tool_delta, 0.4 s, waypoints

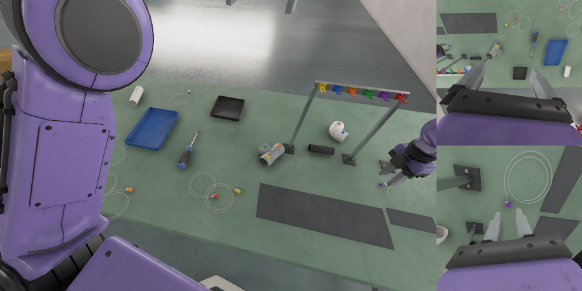R 565 561 334, 0 100 -1, 9 0 -100, 30. L 71 92 401, 0 100 0, -91 0 42, 94. Base. Head 25 50. Camera 616, 0 77 64, 100 0 0

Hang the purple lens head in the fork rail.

R502499541500500499500 L500500500 B500500500
